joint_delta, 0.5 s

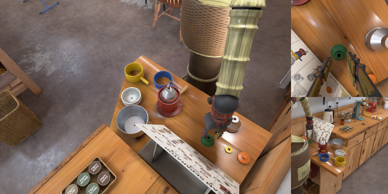R joints 74 55 28 62 0 35 -25, 224 -660 81, 0 0 -100, 75 66 0, 42. Torso joints 410. Base. Camera 209 -1047 921, -35 43 -83, 87 49 -11

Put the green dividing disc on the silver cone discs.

R503540501475500484497500 B500500500
